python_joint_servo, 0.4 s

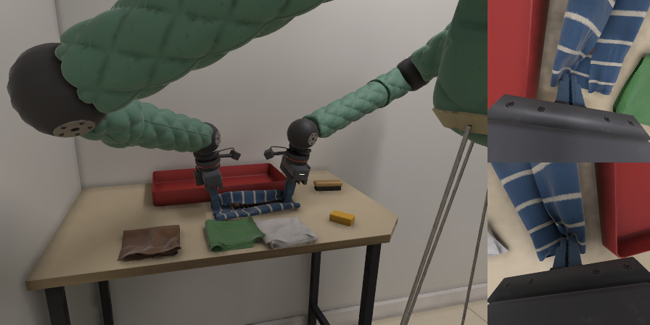R joints 62 35 -102 111 45 -70 24, 608 -42 20, 19 5 -98, 88 -46 14, 3. L joints 57 43 -89 99 65 -62 -57, 715 154 20, 6 -19 -98, -90 42 -13, 2. Torso joints 865. Base. Camera -55 697 417, 73 -62 -28, -65 -76 0
right.servo_j([1.079, 0.607, -1.783, 1.939, 0.792, -1.217, 0.422])
right.gripper.move(0.003)
left.servo_j([1.002, 0.750, -1.547, 1.722, 1.138, -1.086, -1.001])
left.gripper.move(0.002)
torso.move(0.865)
base.move(0.000, 0.000, 0.000)

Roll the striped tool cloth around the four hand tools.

right.servo_j([1.079, 0.606, -1.783, 1.935, 0.793, -1.216, 0.420])
right.gripper.move(0.000)
left.servo_j([1.001, 0.748, -1.548, 1.718, 1.138, -1.086, -1.003])
left.gripper.move(0.000)
